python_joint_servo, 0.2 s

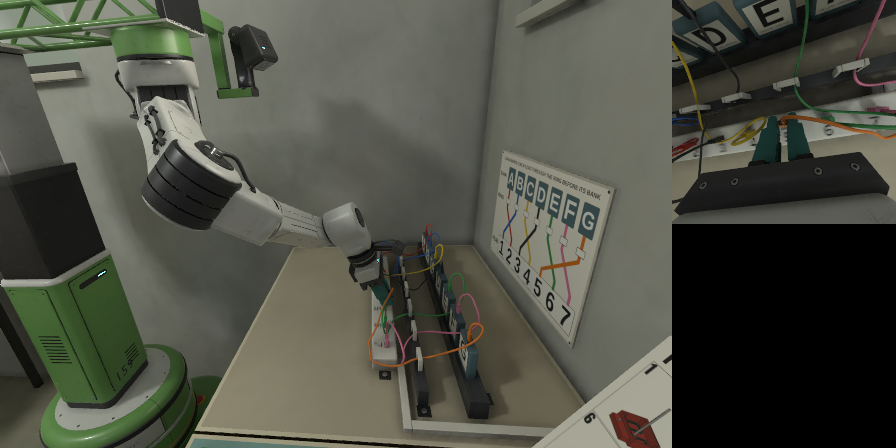R joints 61 80 -133 120 30 -51 -88, 791 -35 69, 39 9 -92, -7 -99 -12, 14. Torso joints 501. Base. Camera 752 -680 514, -10 93 -36, 99 9 -6
arm.servo_j([1.070, 1.388, -2.317, 2.088, 0.518, -0.889, -1.540])
arm.gripper.move(0.014)
torso.move(0.501)
base.move(0.000, 0.000, 0.000)

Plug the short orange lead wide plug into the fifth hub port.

arm.servo_j([1.096, 1.336, -2.347, 2.099, 0.351, -0.953, -1.499])
arm.gripper.move(0.007)
